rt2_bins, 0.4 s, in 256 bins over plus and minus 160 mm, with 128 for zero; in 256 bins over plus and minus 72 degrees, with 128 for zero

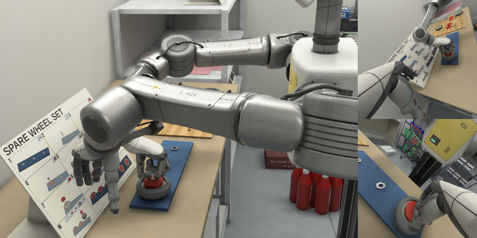R 495 127 65, 1 -1 -100, -98 -21 0, 0, tips 18 39 122, 19 62 124, 7 48 68, -11 46 60. L 501 443 231, 0 0 -100, -71 70 -1, 104, tips 9 10 133, 25 -112 135, 6 -113 135, -11 -113 131. Base. Camera 190 1121 708, 20 -89 -41, -98 -20 -4

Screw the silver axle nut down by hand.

0 129 127 128 128 128 45 255 128 128 128 128 128 128 128 128 128 128 128 128 128 128 128 128 128 128 0 128 128 128 128 128 128 128 128 128 128 128 128 128 128 128
